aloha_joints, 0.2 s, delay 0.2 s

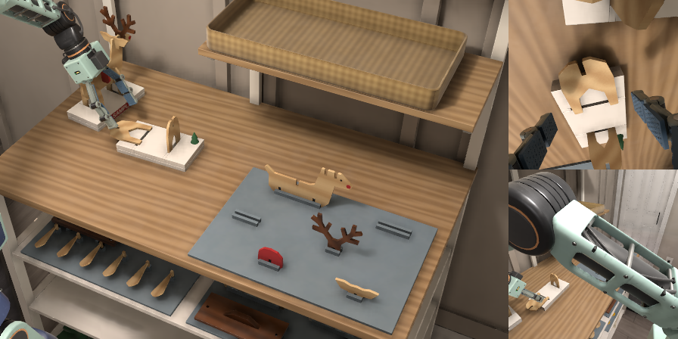R joints -9 54 -14 79 -24 54 -68, 606 -141 911, -5 -51 -86, 99 -10 0, 96. Torso joints 396. Base. Camera -800 -861 2085, 72 19 -67, 25 -97 0
[-0.152, 0.936, -0.240, 1.382, -0.424, 0.940, -1.193, 0.69, 0.396, 0.000, 0.000, 0.000]

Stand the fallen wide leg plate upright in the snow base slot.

[-0.137, 1.000, -0.255, 1.388, -0.444, 0.873, -1.167, 0.69, 0.396, 0.000, 0.000, 0.000]
